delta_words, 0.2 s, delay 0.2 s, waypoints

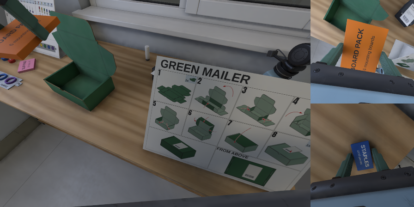R 469 430 424, -9 97 22, 91 0 41, 48. L -272 112 273, 7 93 37, 98 0 -18, 88. Base. Camera 1204, 0 79 62, 100 0 0

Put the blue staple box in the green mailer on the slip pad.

R up 6 close 20 L right 0 close 12 B500500500
